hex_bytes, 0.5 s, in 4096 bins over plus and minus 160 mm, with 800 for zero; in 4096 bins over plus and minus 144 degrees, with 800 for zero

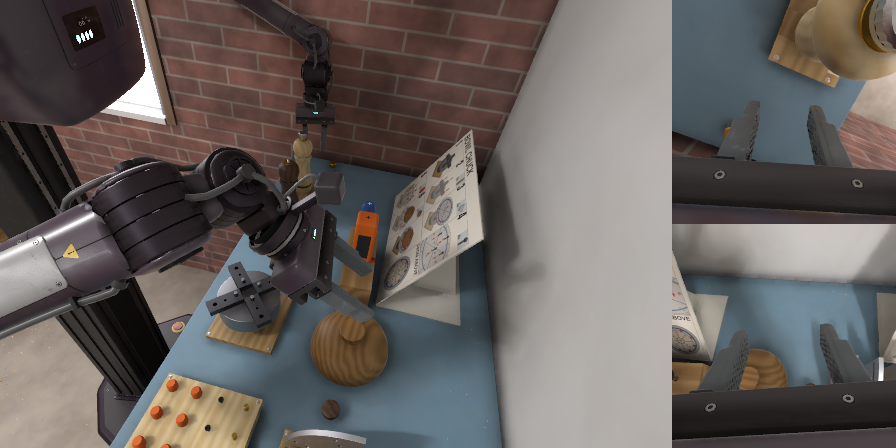R 60 362 276, 74 67 -4, -6 0 -100, 60. L -24 555 951, 2 99 -14, -100 0 -8, 41. Base. Camera 680, 5 67 74, 100 -8 0

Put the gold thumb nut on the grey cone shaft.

80280180580080080073D8405F56EA7F67948A2A16800800800
